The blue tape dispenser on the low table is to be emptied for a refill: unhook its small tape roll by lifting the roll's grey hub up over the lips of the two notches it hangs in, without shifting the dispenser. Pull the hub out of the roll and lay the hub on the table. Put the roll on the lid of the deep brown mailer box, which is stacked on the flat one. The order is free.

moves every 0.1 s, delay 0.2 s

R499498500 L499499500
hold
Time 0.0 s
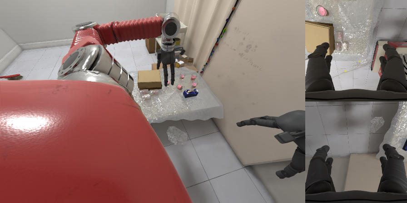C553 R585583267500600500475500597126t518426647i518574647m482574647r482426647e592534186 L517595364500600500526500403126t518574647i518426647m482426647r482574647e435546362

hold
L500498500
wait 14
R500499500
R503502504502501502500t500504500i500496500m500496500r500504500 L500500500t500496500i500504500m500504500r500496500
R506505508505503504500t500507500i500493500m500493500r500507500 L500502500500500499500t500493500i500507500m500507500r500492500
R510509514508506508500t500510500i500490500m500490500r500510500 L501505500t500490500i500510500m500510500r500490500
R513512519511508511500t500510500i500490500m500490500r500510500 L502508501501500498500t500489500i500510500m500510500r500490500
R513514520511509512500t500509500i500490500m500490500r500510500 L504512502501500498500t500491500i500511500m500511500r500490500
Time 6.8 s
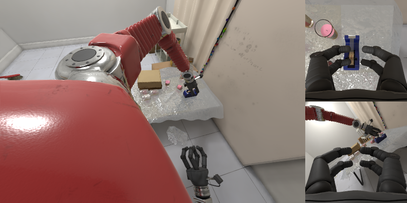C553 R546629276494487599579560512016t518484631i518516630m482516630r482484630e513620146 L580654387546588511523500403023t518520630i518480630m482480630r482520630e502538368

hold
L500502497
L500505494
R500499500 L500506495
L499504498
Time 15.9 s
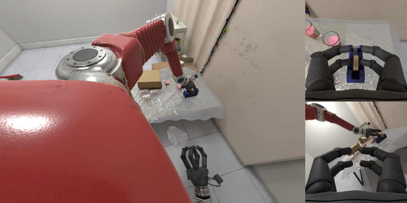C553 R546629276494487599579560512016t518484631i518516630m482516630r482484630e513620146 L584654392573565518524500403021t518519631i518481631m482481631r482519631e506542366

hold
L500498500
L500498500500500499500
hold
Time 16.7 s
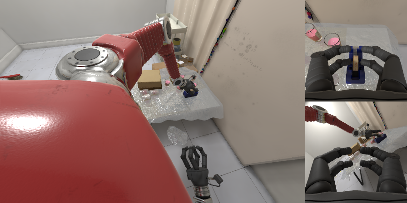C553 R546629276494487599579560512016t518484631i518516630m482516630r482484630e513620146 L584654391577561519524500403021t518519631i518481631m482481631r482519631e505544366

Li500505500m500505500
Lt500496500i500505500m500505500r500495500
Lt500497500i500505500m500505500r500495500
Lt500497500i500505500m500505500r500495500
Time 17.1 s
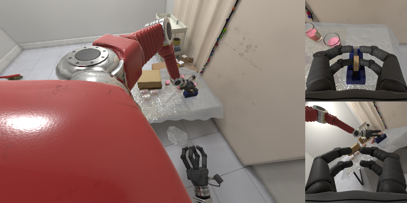C553 R546629276494487599579560512016t518484631i518516630m482516630r482484630e513620146 L584655392577561519524500403012t518514631i518486631m482486631r482514631e505544366

Lt500497500i500505500m500500499r500500499
Lt500496500i500505500m500500499r500500499
Lt500496500i500505500
Lt500496500i500504500
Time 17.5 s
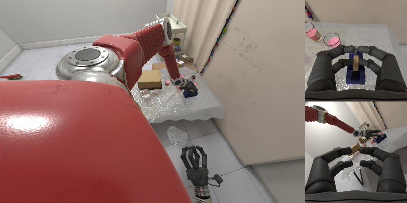C553 R546629276494487599579560512016t518484631i518516630m482516630r482484630e513620146 L584655392577561519524500403002t518510631i518492631m482486631r482514631e505544366

Lt500496500
Lt500500499i500502498m500503499r500498499
Lt500499498i500504497m500504498r500496498
Lt500500498
Lt500498498i500504498m500504498
Lt500498499r500496499
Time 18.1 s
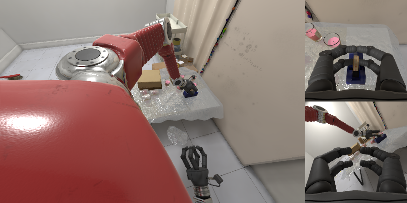C553 R546629276494487599579560512016t518484631i518516630m482516630r482484630e513620146 L584655392577561519524500403000t518508630i518495630m482487630r482513630e505544366

hold
L500498499500500501500
L501495500500500503500
L502491500499500505500
L504490501497501510500
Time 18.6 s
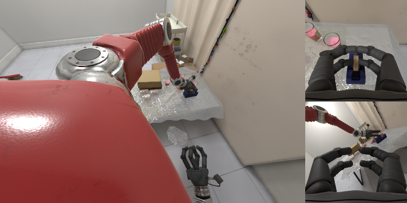C553 R546629276494487599579560512016t518484631i518516630m482516630r482484630e513620146 L584655391576562519524500403000t518508630i518495630m482487630r482513631e505544366

L505492501497501514500
L506493501497501514500
L505495501497502512500
L504497501498502511500
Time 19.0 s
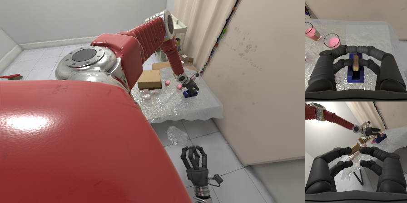C553 R546629276494487599579560512016t518484631i518516630m482516630r482484630e513620146 L585652392565574515523500403000t518508630i518495630m482487630r482513631e507538366

L504496502499504512500e488513503
L506495501498506514500t500499499e497513500
L505497500498507516500i500502498e512508495
L506497498498509517500e525503490
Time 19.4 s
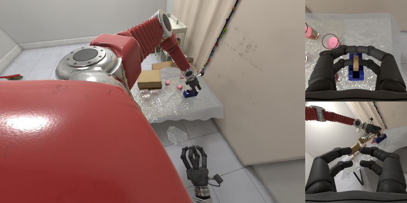C553 R546629276494487599579560512016t518484631i518516630m482516630r482484630e513620146 L587651392553584511519501402000t518508630i518495630m482487630r482513631e503541367

L506497498498509516500i500502499e532501486
L505498498499509516500e534504483
L505499498500510517500e534509480
L503500498500510517500e538511475
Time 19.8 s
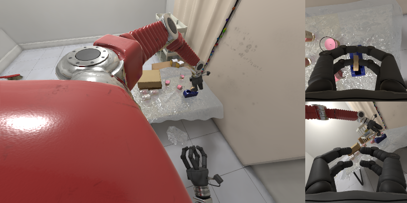C553 R546629276494487599579560512016t518484631i518516630m482516630r482484630e513620146 L589651392533594503507501400000t518508630i518495630m482487630r482513631e511543364

L500502497500508516500e540510471
L501500498501506512500e536508470
L503497499501504506500e524505478
L503496500
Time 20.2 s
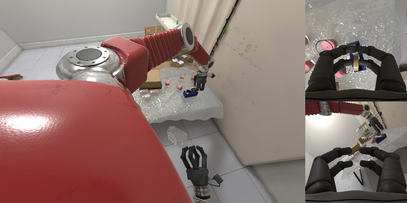C553 R546629276494487599579560512016t518484631i518516630m482516630r482484630e513620146 L589652390507600499492499400000t518508630i518495630m482487630r482513631e531548350

hold
hold
hold
L494494498501500504500
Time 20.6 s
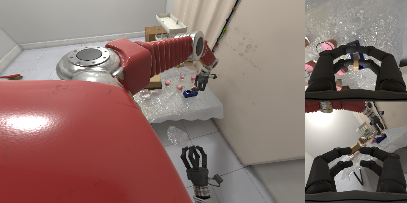C553 R546629276494487599579560512016t518484631i518516630m482516630r482484630e513620146 L590652390504600499489500401000t518508630i518495630m482487630r482513631e533549348

L488489496501500509500
L483485495502500514500e503492498
L480485495502500516500e503496498
L482486495502500516500e503501497
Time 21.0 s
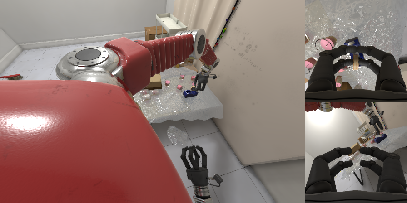C553 R546629276494487599579560512016t518484631i518516630m482516630r482484630e513620146 L587649389495600500489500401000t518508630i518495630m482487630r482513631e534545348

L485487495502500514500e503505497
L491493498501500508500
L496496499500500503500
L499499499
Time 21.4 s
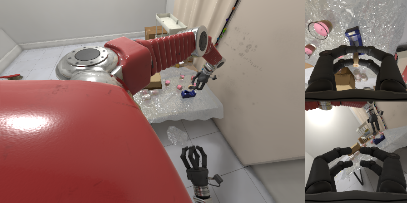C553 R546629276494487599579560512016t518484631i518516630m482516630r482484630e513620146 L579644387474596503489500401000t518508630i518495630m482487630r482513631e535546347

hold
hold
hold
hold
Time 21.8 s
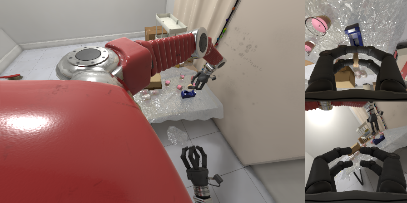C553 R546629276494487599579560512016t518484631i518516630m482516630r482484630e513620146 L579644388473596503489500401000t518508630i518495630m482487630r482513631e535546347

hold
Lt500498499
Li500503498
hold
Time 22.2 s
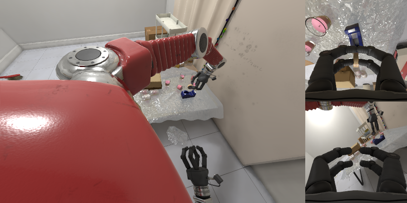C553 R546629276494487599579560512016t518484631i518516630m482516630r482484630e513620146 L579644387473596503489500401000t518508630i518495630m482487630r482513631e535546347

hold
L498500500502497500500i500503499
L497502500503494499500
L497505500506491498500e495497506
L496508499508489498500t500499499
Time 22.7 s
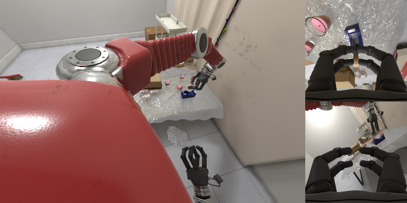C553 R546629276494487599579560512016t518484631i518516630m482516630r482484630e513620146 L578645387473596504492502400000t518508630i518495630m482487630r482513631e535546347

L497509499507489498500
L497508499506491498500
L498507500504495499500
L499506500
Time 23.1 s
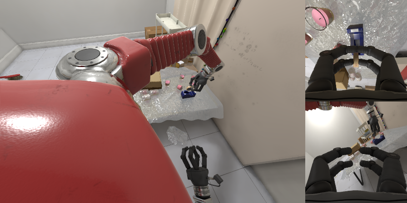C553 R546629276494487599579560512016t518484631i518516630m482516630r482484630e513620146 L577649387474596509507512401000t518508630i518495630m482487630r482513631e534545348

L500506500500499500500
L499504500
L500501500
hold
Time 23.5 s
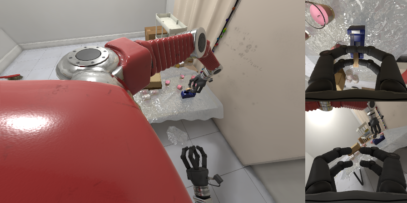C553 R546629276494487599579560512016t518484631i518516630m482516630r482484630e513620146 L577652387474596511511514402000t518508630i518495630m482487630r482513631e534548347

hold
hold
Li500502498
hold
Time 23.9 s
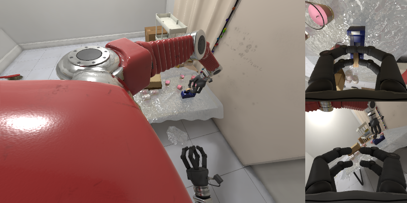C553 R546629276494487599579560512016t518484631i518516630m482516630r482484630e513620146 L577653387474596511511514402000t518508630i518495630m482487630r482513631e534548347

Li500502499
hold
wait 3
L499499497500507500500
L500500495500512500500
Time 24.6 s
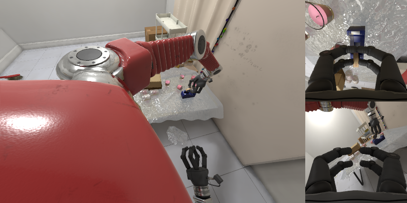C553 R546629276494487599579560512016t518484631i518516630m482516630r482484630e513620146 L577652387474596511511514402000t518508630i518495630m482487630r482513631e534548347

L501502496500509500500
L500503499
hold
L500499499
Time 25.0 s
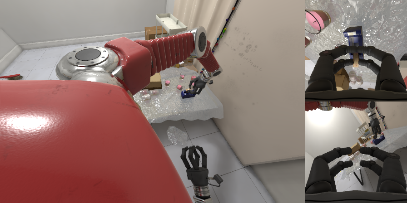C553 R546629276494487599579560512016t518484631i518516630m482516630r482484630e513620146 L577654386475596513499514401000t518508630i518495630m482487630r482513631e535547347

hold
hold
hold
L500495501501500497500
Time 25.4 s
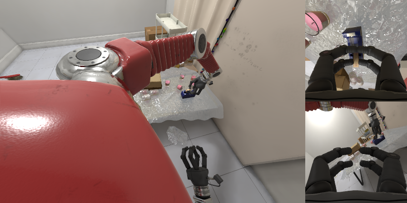C553 R546629276494487599579560512016t518484631i518516630m482516630r482484630e513620146 L577654386475596513499514401000t518508630i518495630m482487630r482513631e535547347

L500492501501501492500
L499488501500501487500
L498488500500501483500
L497489500500501481500
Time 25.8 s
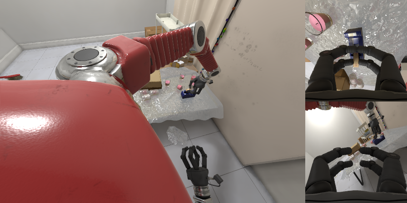C553 R546629276494487599579560512016t518484631i518516630m482516630r482484630e513620146 L578652386483597515499515401000t518508630i518495630m482487630r482513631e533543350

L495491499499501480500
L494492499499501481500
L494492499500501481500
L495492499500500481500
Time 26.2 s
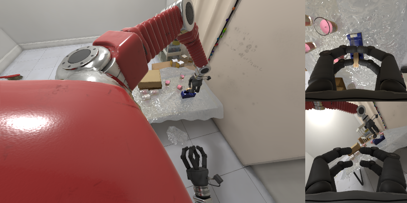C553 R546629276494487599579560512016t518484631i518516630m482516630r482484630e513620146 L577649386514598514502514401000t518508630i518495630m482487630r482513631e518528360

L494495499500500482500
L494497497499501486500
L496495498499501489500
L497494501500500490500
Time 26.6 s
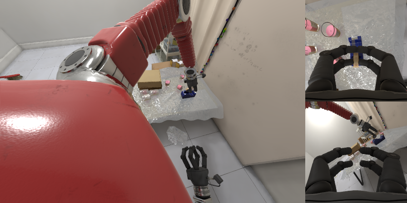C553 R546629276494487599579560512016t518484631i518516630m482516630r482484630e513620146 L575647386537592515505514401000t518508630i518495630m482487630r482513631e516522361

L496495501501500490500
L495496500500501487500e489505509
L494496500500501483500e472510521
L493496501500501481500e464515525
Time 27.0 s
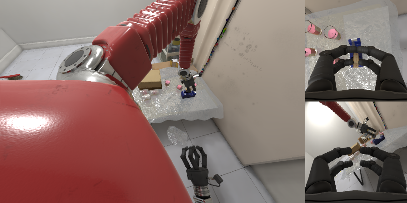C553 R546629276494487599579560512016t518484631i518516630m482516630r482484630e513620146 L574645386553584514506512401000t518508630i518495630m482487630r482513631e524518355

L494497500501501481500e467518521
L493498500500501481500e472522517
L493497499500501481500e477524513
L494498499500501481500e480526510
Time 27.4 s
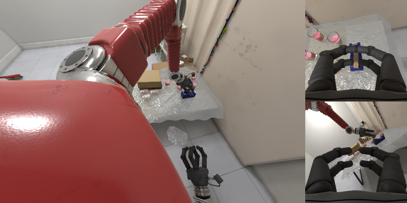C553 R546630276494487599579560512016t518484631i518516630m482516630r482484630e513620146 L572644386572568514508511401000t518508630i518495630m482487630r482513631e514524362

L494498500500501482500e482528508
L488495499500500488500e484515506
L484489497500500495500
L488488497
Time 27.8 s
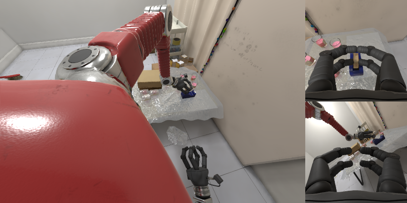C553 R546629276494487599579560512016t518484631i518516630m482516630r482484630e513620146 L570643386587547513510509401000t518508630i518495630m482487630r482513631e504534367

L494496499
hold
hold
hold
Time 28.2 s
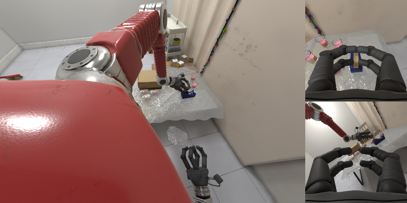C553 R546630276494487599579560512016t518484631i518516630m482516630r482484630e513620146 L566641385588545513510509401000t518508630i518495630m482487630r482513631e500533368

L499499500499500503500
L497501500498499507500
L496502499496497512500
L495503500495497516500e514478494
L495503500495497518500e517477492
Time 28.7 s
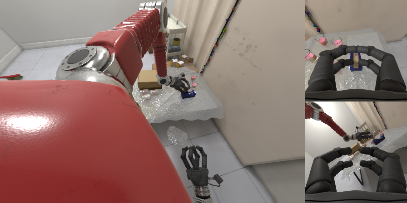C553 R546630276494487599579560512016t518484631i518516630m482516630r482484630e513620146 L565642385584552513511507401000t518508630i518495630m482487630r482513631e501529368

L495503501495496519500e517479491
L495502500495496518500
L495503499495497519500
L494505499495497519500
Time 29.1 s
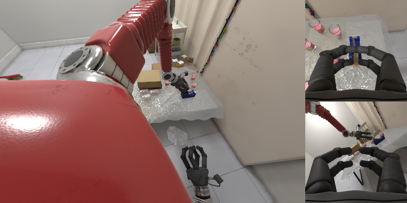C553 R547629276494487599579560512016t518484631i518516630m482516630r482484630e513620146 L563644385567573512515503401000t518508630i518495630m482487630r482513631e508520365

L495505499495497518500
L494508499496498516500
L493509500498498514500
L492509501498498514500e467523514
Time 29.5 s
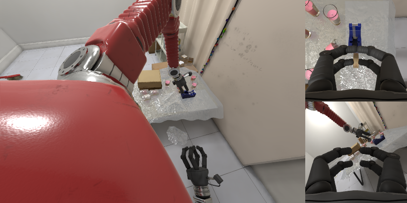C553 R546630276494487599579560512016t518484631i518516630m482516630r482484630e513620146 L560648384545589508519499402000t518508630i518495630m482487630r482513631e505519365

L491511500497499516500
L489513499496499518500
L490514497496498519500
L490514498496498519500
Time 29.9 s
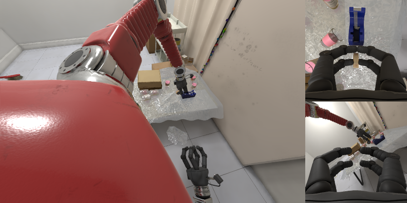C553 R547630276494487599579560512016t518484631i518516630m482516630r482484630e513620146 L556653384523597505521500402000t518508630i518495630m482487630r482513631e499528369

L492515498496499519500
L496515499496499517500
L503513501497499513500
L507510502498499509500
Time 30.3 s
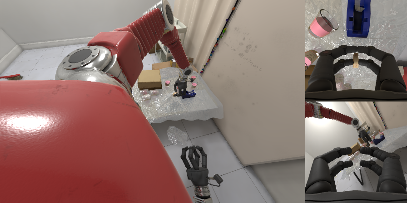C553 R546630276494487599579560512016t518484631i518516630m482516630r482484630e513620146 L551660383495600499523500403000t518508630i518495630m482487630r482513631e509537365

L510505502499500505500
L510502503
L511499503
L510499503t500496498i500506497m500507497r500493496
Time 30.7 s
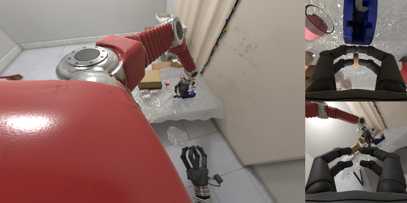C553 R546630276494487599579560512016t518484631i518516630m482516630r482484630e513620146 L554665384483598495524500403000t518508630i518495630m482487630r482513631e517545361

L511498503t500492496i500512493m500513493r500487493
L508498502t500490494i500515490m500516491r500484490
L504498501t500492496i500511493m500513493r500487493
Lt500494496i500509494m500511494r500489494
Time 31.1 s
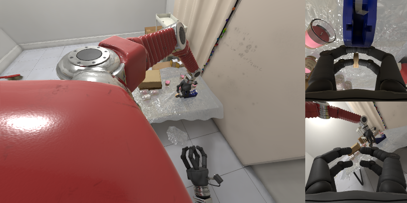C553 R547630276494487599579560512016t518484631i518516630m482516630r482484630e513620146 L558665385483598496524500403000t518507630i518496630m482488630r482513631e519547359

hold
hold
hold
hold
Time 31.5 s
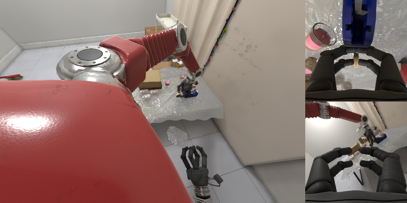C553 R546630276494487599579560512016t518484631i518516630m482516630r482484630e513620146 L559665385483599496524500403000t518507630i518496630m482488630r482513631e519547359

hold
hold
hold
hold
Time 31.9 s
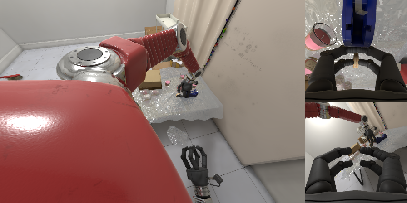C553 R546630276494487599579560512016t518484631i518516630m482516630r482484630e513620146 L559665385483599496524500403000t518507630i518496630m482488630r482513631e519547359

hold
hold
hold
hold
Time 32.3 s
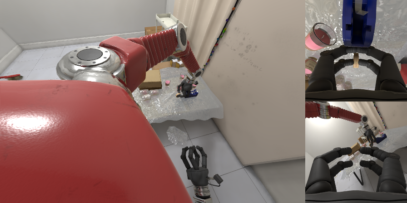C553 R546630276494487599579560512016t518484631i518516630m482516630r482484630e513620146 L559665385483599496524500403000t518507630i518496630m482488630r482513631e519547359

hold
R499499501 L501498501e505499497
R499499503 Le507498497
R499499507 L500493500
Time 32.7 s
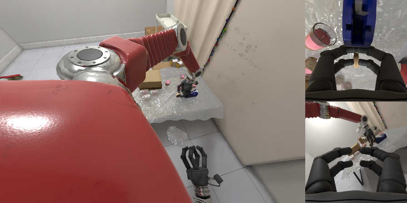C553 R546630276494487599579560512016t518484631i518516630m482516630r482484630e513620147 L559665386483599496524500403000t518507630i518496630m482488630r482513631e520547358

R498498510501500499500 L495487497501501499500
R498498514501500498500 L490477492502501498500t500493496i500510493m500512493r500488493
R497499517 L487470485502502497500t500492495i500512492m500513492r500486492
R497500516500500499500 L490472482502502497500t500491494i500514491m500515491r500484491
